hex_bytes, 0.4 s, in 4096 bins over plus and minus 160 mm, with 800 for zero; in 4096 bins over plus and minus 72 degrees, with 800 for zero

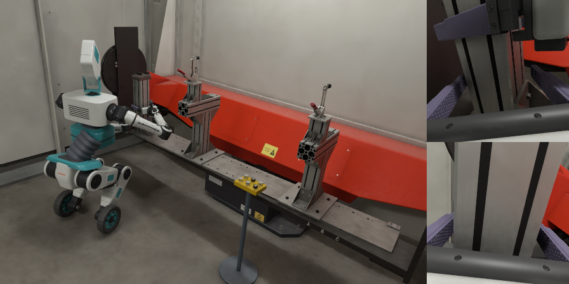R -541 823 2503, -64 0 77, 77 0 64, 128. L -522 915 2447, 23 3 97, 97 0 -23, 128. Base. Camera 1043, 3 41 91, 100 -7 0

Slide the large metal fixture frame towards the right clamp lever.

8008047FC80080080000080780C7EE81A800800000800800800
